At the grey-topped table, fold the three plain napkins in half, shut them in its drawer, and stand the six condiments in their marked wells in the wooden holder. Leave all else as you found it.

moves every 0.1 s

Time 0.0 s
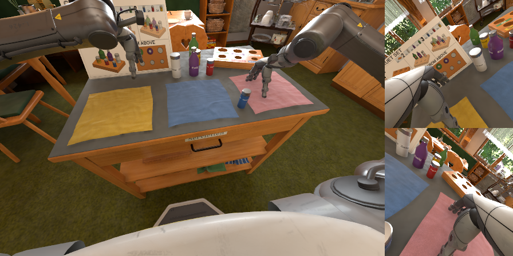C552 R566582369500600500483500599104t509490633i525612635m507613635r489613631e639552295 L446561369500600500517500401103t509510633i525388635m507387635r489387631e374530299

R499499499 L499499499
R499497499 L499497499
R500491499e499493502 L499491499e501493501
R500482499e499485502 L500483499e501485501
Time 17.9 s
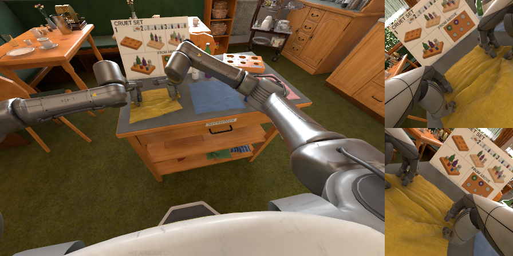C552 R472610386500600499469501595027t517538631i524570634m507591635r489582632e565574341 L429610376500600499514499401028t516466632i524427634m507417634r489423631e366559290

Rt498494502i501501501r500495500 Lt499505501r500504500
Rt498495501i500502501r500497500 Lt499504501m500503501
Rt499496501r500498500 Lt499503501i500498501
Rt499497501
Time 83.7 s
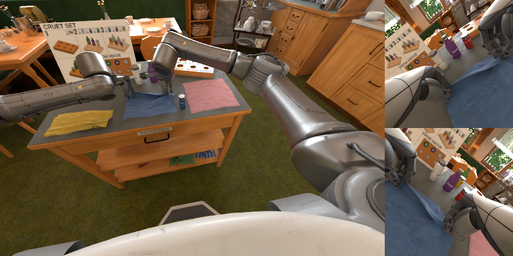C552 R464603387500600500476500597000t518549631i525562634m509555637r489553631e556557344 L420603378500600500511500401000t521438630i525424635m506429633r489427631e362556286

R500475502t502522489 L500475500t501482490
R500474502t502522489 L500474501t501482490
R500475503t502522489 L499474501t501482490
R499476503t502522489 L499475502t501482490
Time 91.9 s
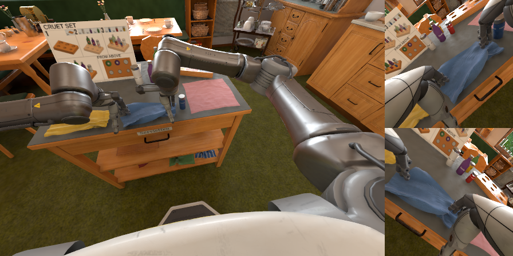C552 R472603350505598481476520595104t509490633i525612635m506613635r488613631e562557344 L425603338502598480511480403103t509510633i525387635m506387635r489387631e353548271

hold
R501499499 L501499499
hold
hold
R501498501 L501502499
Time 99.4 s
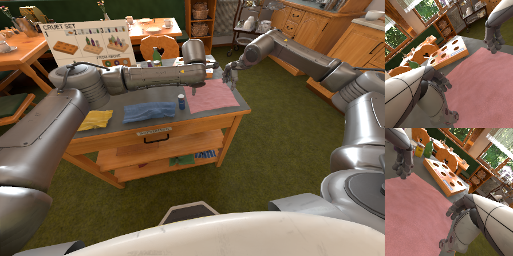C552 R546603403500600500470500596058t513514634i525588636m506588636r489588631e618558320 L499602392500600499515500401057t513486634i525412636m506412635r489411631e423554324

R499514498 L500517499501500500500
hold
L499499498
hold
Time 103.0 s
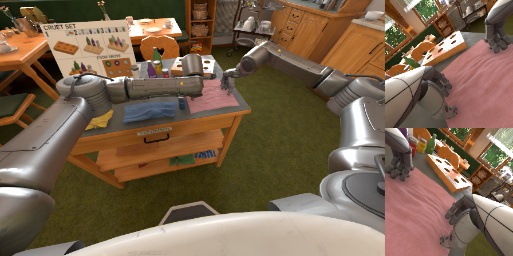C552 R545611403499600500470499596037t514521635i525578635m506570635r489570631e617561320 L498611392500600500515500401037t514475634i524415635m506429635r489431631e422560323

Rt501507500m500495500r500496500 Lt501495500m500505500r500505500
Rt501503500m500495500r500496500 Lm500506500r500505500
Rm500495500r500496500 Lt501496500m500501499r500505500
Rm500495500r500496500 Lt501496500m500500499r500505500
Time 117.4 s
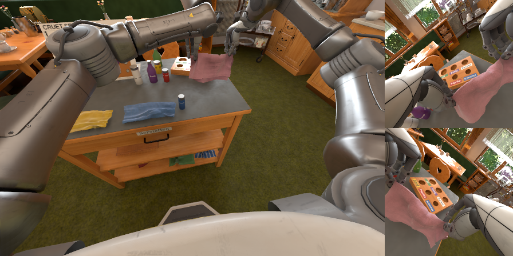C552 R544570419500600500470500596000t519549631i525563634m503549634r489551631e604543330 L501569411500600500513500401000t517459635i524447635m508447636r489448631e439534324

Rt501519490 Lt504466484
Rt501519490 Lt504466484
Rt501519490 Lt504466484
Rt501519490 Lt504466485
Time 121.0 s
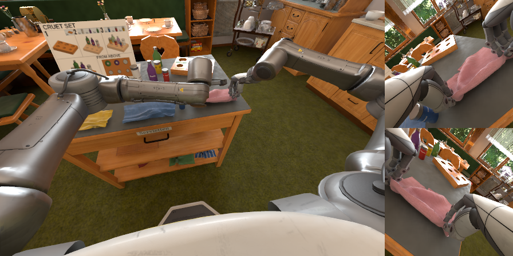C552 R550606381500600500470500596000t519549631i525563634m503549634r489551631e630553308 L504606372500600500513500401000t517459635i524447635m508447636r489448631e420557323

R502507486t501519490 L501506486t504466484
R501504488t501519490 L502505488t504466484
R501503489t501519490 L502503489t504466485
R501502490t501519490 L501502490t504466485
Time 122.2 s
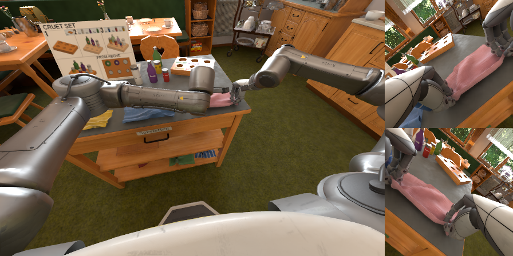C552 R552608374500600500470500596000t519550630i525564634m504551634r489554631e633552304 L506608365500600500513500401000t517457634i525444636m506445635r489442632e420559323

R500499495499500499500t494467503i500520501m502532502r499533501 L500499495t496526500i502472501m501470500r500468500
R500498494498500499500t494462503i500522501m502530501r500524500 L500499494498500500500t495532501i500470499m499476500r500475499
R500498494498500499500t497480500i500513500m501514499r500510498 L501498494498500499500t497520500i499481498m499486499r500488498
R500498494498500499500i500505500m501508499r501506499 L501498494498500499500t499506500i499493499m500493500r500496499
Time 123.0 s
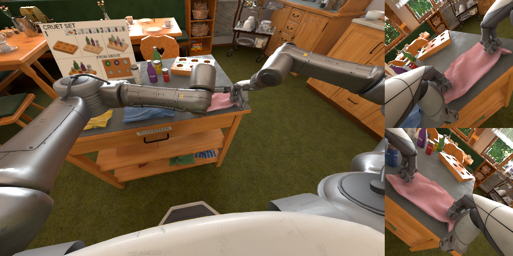C552 R552607370502600493471507595055t513515634i525587635m507587635r489587632e633551303 L507607360501600493512493401055t513485634i525413636m506413635r489413631e421560323

R500493495497500499500 L501492495497500500500
R500490496 L501490496498500500500
R500487497498500500500 L500487497499500500500e500490501
R499484498 L500485498499500500500
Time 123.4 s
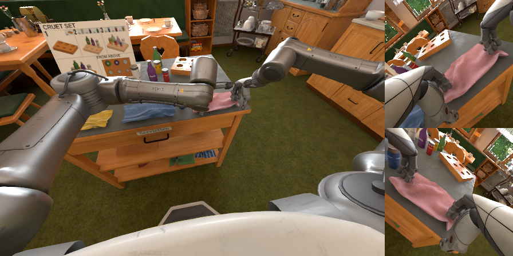C552 R553603368503599490471510595055t513515634i525587635m507587635r489587632e633549303 L507603359501600490512490401055t513485634i525413636m506413635r489413631e421557323

R498484500 L500484501
R499485503 L499485503
R499485506 L498485506
R498484509 L498485509
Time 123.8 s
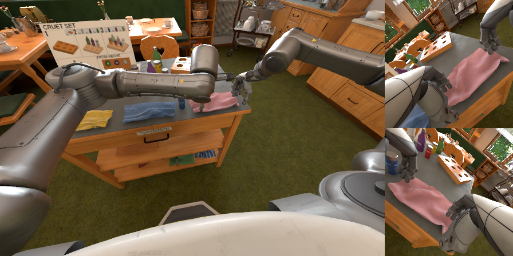C552 R553597370503599490471510595055t513515634i525587635m507587635r489587632e632547304 L507597361501599490512490401055t513485634i525413636m506413635r489413631e421553324

R497484512 L497485512
R498486512 L497486512
R499491508 L498491507
L499496501
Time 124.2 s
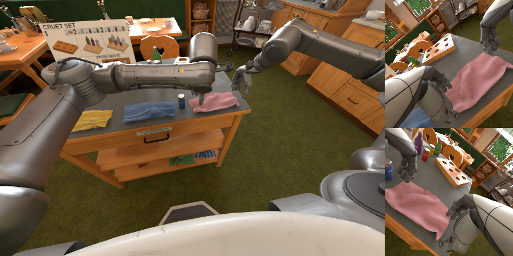C552 R552593375503599490471511595055t513515634i525587635m507587635r489587632e630546307 L507593365501599490512489401055t513485634i525413636m506413635r489413631e422550324

hold
hold
B499500500
B491498500
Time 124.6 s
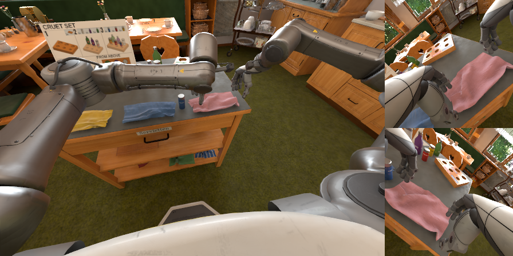C552 R552593374503599490471511595055t513515634i525587635m507587635r489587632e630546307 L507593365501599490512490401055t513485634i525413636m506413635r489413631e422550324

B478496500
B464493500
B452491499
B443490499
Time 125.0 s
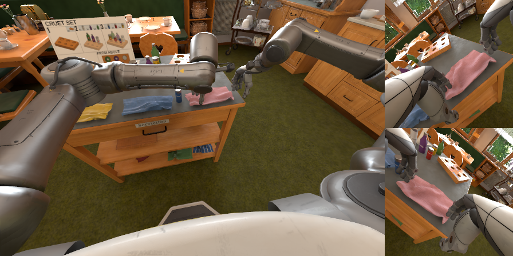C552 R552593374503599490471511595055t513515634i525587635m507587635r489587632e630546309 L507593364501599490512490401055t513485634i525413636m506413635r489413631e421550326

L500499499 B438489500
B438489500
B442490499
B450491499
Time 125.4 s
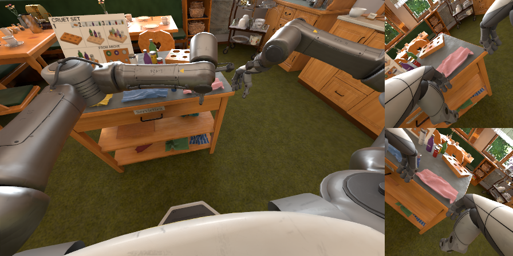C552 R552593375503599490471510595055t513515634i525587635m507587635r489587632e629546310 L507593365501599490512490401055t513485634i525413636m506413635r489413631e421550327

B461493500
R498500501 B475495500
hold
hold
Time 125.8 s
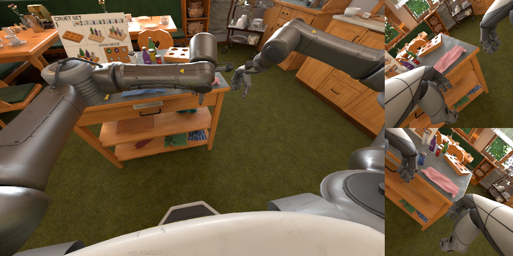C552 R552593375503599490471510595055t513515634i525587635m507587635r489587632e630547308 L506593366501599490512490401055t513485634i525413636m506413635r489413631e421550325

hold
hold
hold
hold
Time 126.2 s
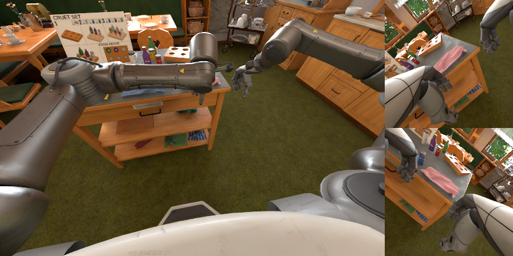C552 R552593374503599490471510595055t513515634i525587635m507587635r489587632e630546307 L507593365501599490512490401055t513485634i525413636m506413635r489413631e422550324

hold
hold
L488504499505500501500t500497500i500502500m500502500r500502500
L477508497511499501500t501494500i500506500m500506500r500506500
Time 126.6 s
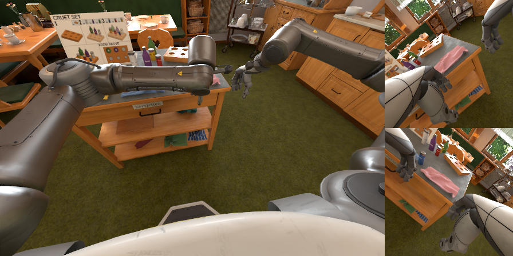C552 R552593374503599490471511595055t513515634i525587635m507587635r489587632e630546307 L504594365500600494512494401052t513484634i525415636m506415635r489414631e420550323

R499498498 L471512497514499501500t501491500i500509500m500509500r500509500
L472512498513499502500t502490500i500510500m500510500r500510500
L473513498512498502500t501496500i500505500m500505500r500505500
L474513498512498502500t501496500i500504500m500504500r500504500
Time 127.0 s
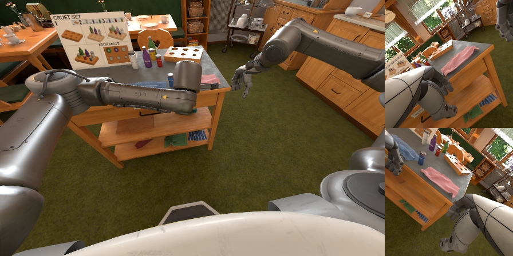C552 R552593374503599490471510595055t513515634i525587635m507587635r489587632e630546307 L493599365498599513515513402033t514474634i525425636m506425635r489424631e410555321

L474513498513499502500t500495498i499504499e479509492
L474513499513499502500t500499500i500501500m500501500r500501500
L474513499512499502500t500500501
L475514499511499502500t500501501
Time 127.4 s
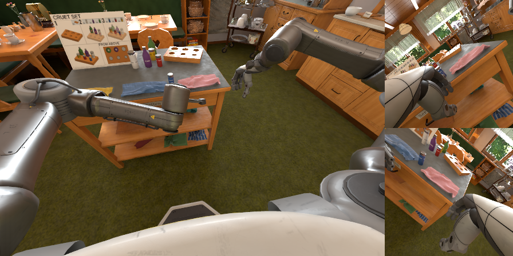C552 R552593374503599490471510595055t513515634i525587635m507587635r489587632e630546307 L482604366495595530515531406030t515473635i525426635m506426635r489425631e401560317

L476514499511499502500
L476514500512499502500
L476514500512499502500e485510490
L476515500511499502500
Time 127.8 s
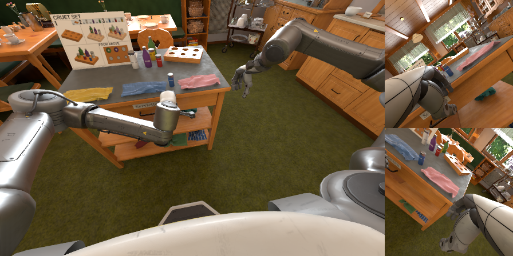C552 R552593375503599490471510595055t513515634i525587635m507587635r489587632e631546307 L472610367492589546515547413030t515472635i525426636m506426635r489425631e394565312

L477514500511499502500
L477515500511499502500
L477514501511499502500
L478515501511499502500e489511490
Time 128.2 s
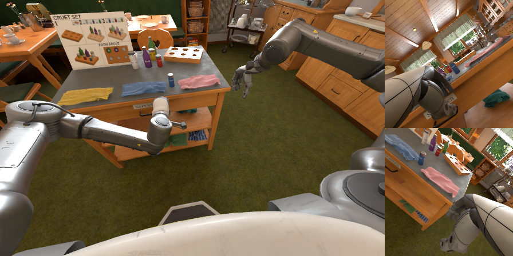C552 R552593375503599490471510595055t513515634i525587635m507587635r489587632e631546307 L463616368489580559515560421030t515472635i525426636m506426635r489425631e388571308

L478515502511499502500e491510491
L479515501511499502500e491511491
L478516501510499502500e492513490
L478515502510499502500e494512491
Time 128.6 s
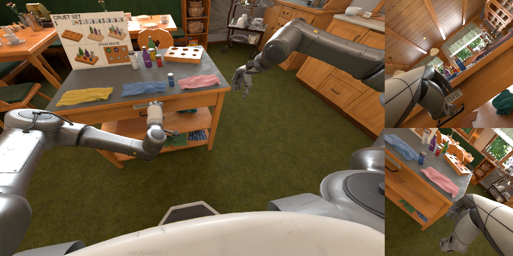C552 R552593375503599490471510595055t513515634i525587635m507587635r489587632e631546307 L454623369486570570514571431030t515472635i525426636m506426635r489425631e384575304

L479515502510499502500e494512491
L480516502510499502500e496513492
L481516502510499502500e497512493
L481516502510499502500
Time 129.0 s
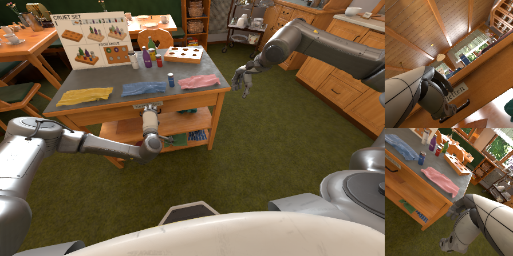C552 R552593375503599490471510595055t513515634i525587635m507587635r489587632e631546307 L446629371483559579512581443030t515472635i525426636m506426635r489425631e382580300

L481516503510499502500
L482515503509500502500
L489509502
L495503500502500500500
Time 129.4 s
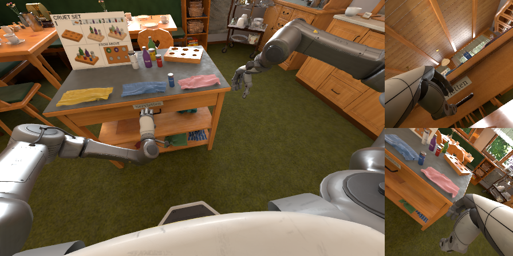C552 R552593375503599490471511595055t513515634i525587635m507587635r489587632e631546307 L441634372482550584510586451030t515472635i525426636m506426635r489425631e381585298

hold
hold
L498504505
L496508510
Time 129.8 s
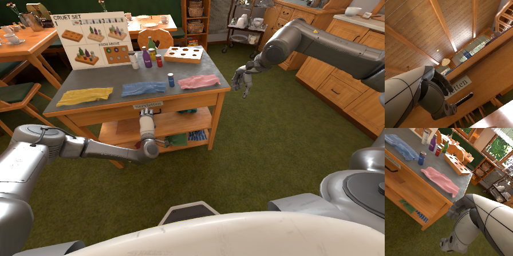C552 R552593375503599490471510595055t513515634i525587635m507587635r489587632e631546307 L440635374481550585511587451030t515472635i525426636m506426635r489425631e382585298

L495510513500499500500e506502504
L496508512
L497507511
L497506509
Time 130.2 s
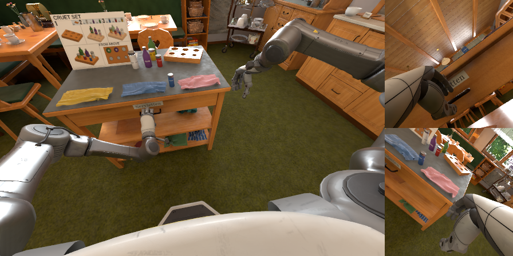C552 R552593375503599490471511595055t513515634i525587635m507587635r489587632e631546307 L439639379481550584511587451030t515472635i525426636m506426635r489425631e384586299

L497506508
L497505507
L498504507
L498503506
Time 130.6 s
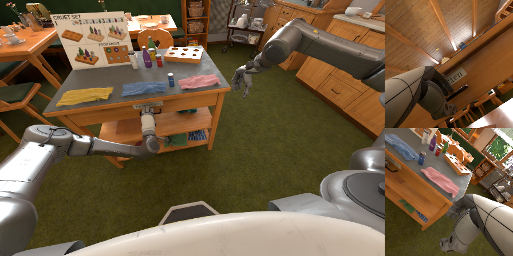C552 R552593375503599490471510595055t513515634i525587635m507587635r489587632e631546307 L438641383481550584511587451030t515472635i525426636m506426635r489425631e385588299

L498503505
L498502504
hold
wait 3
Lt500497500i500502500m500502500r500502500
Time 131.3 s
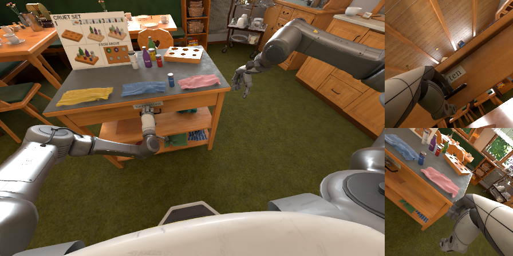C552 R552593375503599490471511595055t513515634i525587635m507587635r489587632e631546307 L437642384481550584511587451030t515472635i525426636m506426635r489425631e386588299

Lt501494500i500506500m500505500r500505500
Lm500505500r500505500
Lt501495500i500506500m500505500r500505500
Lt501495500i500506500m500505500r500505500
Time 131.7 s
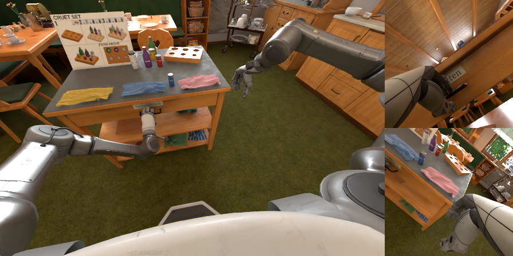C552 R552593375503599490471511595055t513515634i525587635m507587635r489587632e631546307 L437642384481550584511587451018t516466635i525432636m506431635r489431631e386588299

Lt501495500i500506500m500505500r500505500
Lt501495500i500506500m500505500r500505500
Lt501495500i499501500m500506500r500500499
Lt501495500i499500499m500501500r500499500
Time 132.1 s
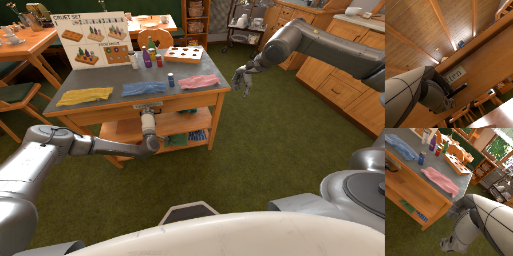C552 R552593375503599490471510595055t513515634i525587635m507587635r489587632e631546307 L437642384481550584511587451007t517460635i525436636m506437636r489434632e386588299

Lt501495500r500499500
L500500499t500498500i500503499m500503499
Lt500494497i499508498m500506498r500502499
Lt501484493i498513496m500508497r500503499
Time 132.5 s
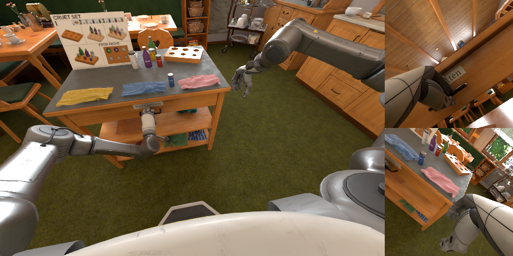C552 R552593374503599490471511595055t513515634i525587635m507587635r489587632e631546307 L437642384481550584511587451002t518455634i525437636m506437636r489434631e386588299

Lt503474487i497518493m500510495r500504499
Lt503474487i497518493m499510495r500504499
L500498497t502476488r500504499
L500497495t502477489i498517493r500504499
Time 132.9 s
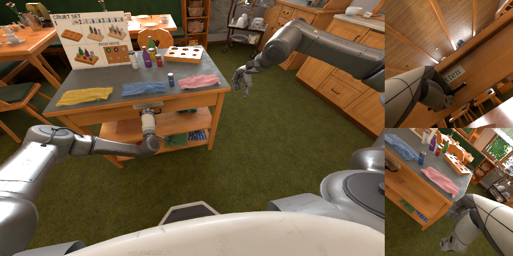C552 R552593374503599490471511595055t513515634i525587635m507587635r489587632e631546306 L437642385481550584511586451000t518452632i524439635m506441635r489435631e386588299

L501497494t502478489e501498502
L501498492t501478489r500505498
L502498490t501478489
L502497489t501478489
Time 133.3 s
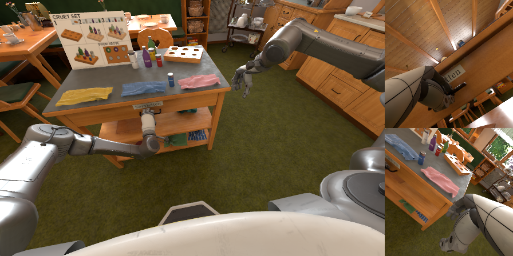C552 R552593374503599490471511595055t513515634i525587635m507587635r489587632e631546306 L437642383481550584511586451000t518451632i525439635m506441635r489436631e386587299

L502497488t501478489
L502498488t501478489
L503498487t501478489
L503498486t501478489
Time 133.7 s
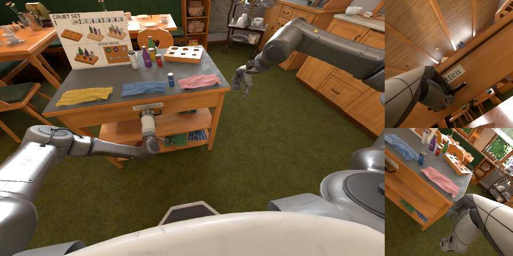C552 R552593374503599490471511595055t513515634i525587635m507587635r489587632e631546306 L438642381481550584511586451000t518451632i525439635m506441635r489436631e385588298

L503497485t500478489
L503497484t500479489
L503498483t500479489
L504498482t500479489e499502498
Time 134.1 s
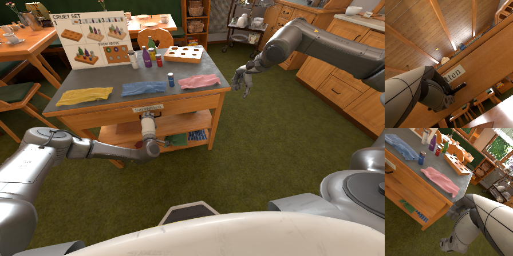C552 R553593374503599490471511595055t513515634i525587635m507587635r489587632e631546306 L439642377481550584511586451000t518452632i525439635m506441635r489436631e384589297

L504497481t500479490i497518492e500501499
L504497480t500479490
L504498479t500479490
L504498478t500479490m500507497
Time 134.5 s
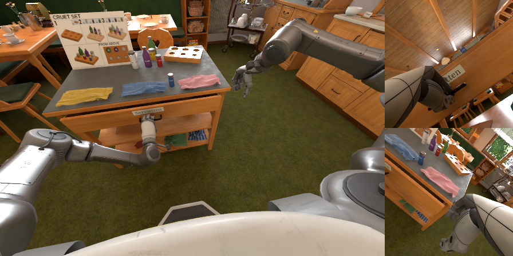C552 R552593374503599490471511595055t513515634i525587635m507587635r489587632e631546306 L440642371481550584511586451000t518452632i524439635m506441635r489436631e384590296

L505498477t499479490
L505498476t499479490
L505498476t499479490
L505498475t499479490e495514487
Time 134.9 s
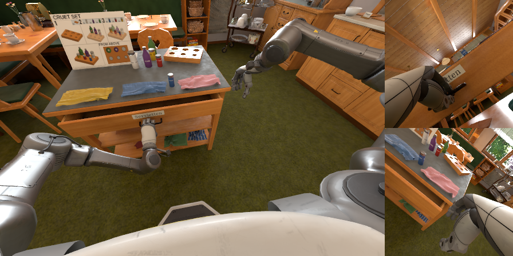C552 R553593374503599490471511595055t513515634i525587635m507587635r489587632e631546306 L442642364481550584511586451000t518452632i524439635m506441635r489436631e383592294

L505498474t499479490r500505498e493519481
L506498472t499479490e494521479
L506498472t498480490e495520479
L506498471t498480490e495520478
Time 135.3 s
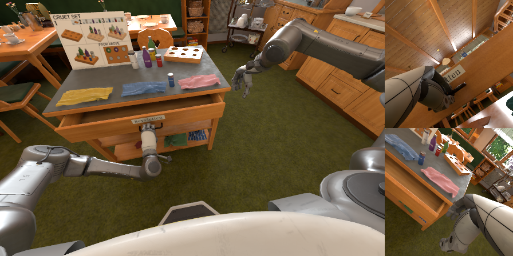C552 R553593374503599490471511595055t513515634i525587635m507587635r489587632e631546306 L444642355481551584511586451000t518452632i524439635m506441635r489436631e380600287

L506498470t498480490e496520478
L506498469t498480490e497521476
L506498470t498480491e497520476
L504498478t498480491e499513484
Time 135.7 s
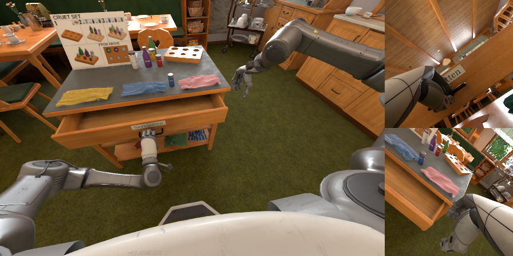C552 R552593374503599490471511595055t513515634i525587635m507587635r489587632e631546306 L446642345481551584511586451000t518452632i524439635m506441635r489436631e379607278

Lt497480491e499506493
Lt497480490
Lt497480490r500505498
L500498495t497480491
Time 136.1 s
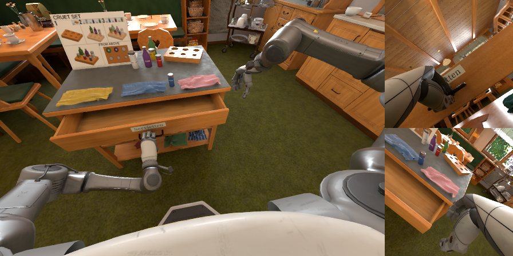C552 R552593374503599490471511595055t513515634i525587635m507587635r489587632e631546307 L447642343481550584511586451000t518452632i524439635m506441635r489436631e379609276

L502498489t497480491e500507491
L503498483t497480491e499513482
L504498479t497480491e499517476
L504498479t496481491e500517476
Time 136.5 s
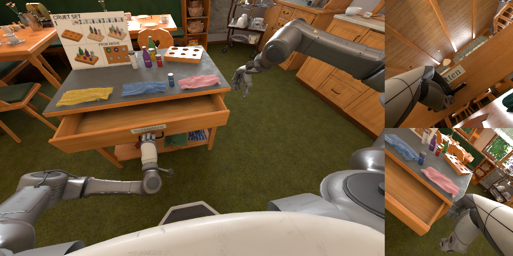C552 R552593374503599490471511595055t513515634i525587635m507587635r489587632e631546306 L447642340481550584511586451000t518452632i524439635m506441635r488436631e378613270

L504498479t496481491e500513481
L504498479t496481491e501512481
L504498479t496481491e501513479
L504498478t496481491e501512482
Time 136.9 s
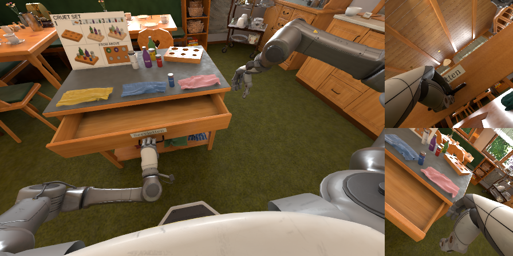C552 R552593374503599490471511595055t513515634i525587635m507587635r489587632e631546306 L449642334481550584511586451000t518452632i524439635m506441635r488436631e379618263

L504498478t496481491e501509486
L504498480t495481491e502508485
L503498485t495481491e501507488
Lt495481491e501504493
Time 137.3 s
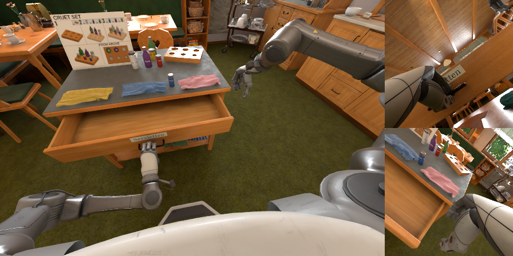C552 R552593374503599490471511595055t513515634i525587635m507587635r489587632e631546307 L450642328481550584511586451000t518452632i524439635m506441635r488436631e379621258

Lt495481491r500506498
Lt495481491
L500498494t495481491
L501498490t494481491
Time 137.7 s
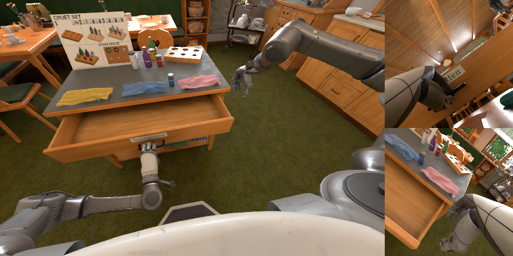C552 R552593375503599490471511595055t513515634i525587635m507587635r489587632e631546307 L450642328481550584511586451000t518452632i524439635m506441635r488436631e379621257

L502498486t494481491
L503498483t494482491
L503498482t494482491e502508487
L503498482t494482491e502509483
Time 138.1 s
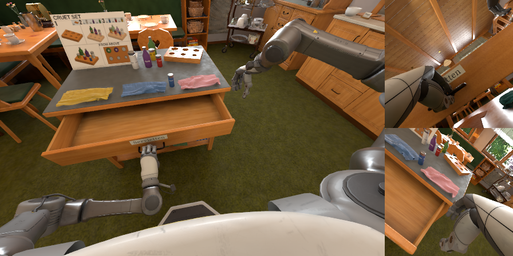C552 R552593374503599490471511595055t513515634i525587635m507587635r489587632e631546307 L451642324481550584511586451000t518452632i524439635m506441635r488436631e379623254

L503498483t494482492e502508483
L502498487t493482492e502505489
Lt493482492
Lt493481492
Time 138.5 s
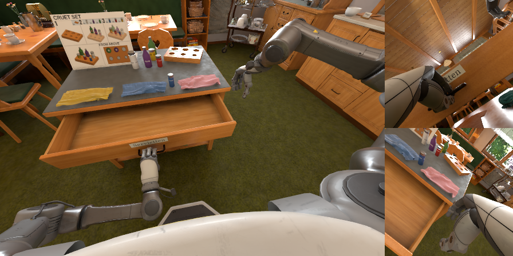C552 R552593375503599490471511595055t513515634i525587635m507587635r489587632e631546307 L452642321481550584511586451000t518453632i524440635m506442635r488437631e380625250

Lt493481492
L500498494t493481492r500506497
L501498490t493481491
L502498486t493481491
L503498483t493481491
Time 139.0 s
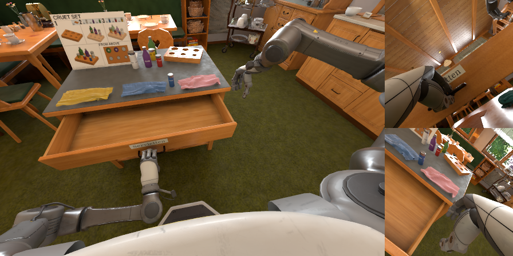C552 R552593375503599490471511595055t513515634i525587635m507587635r489587632e631546307 L452642318481550584511586451000t518452632i524440635m506442635r488437631e380625249

L503498482t493481491
L503498482t493481491
L503498483t493481491e502506486
L502498487t493481491
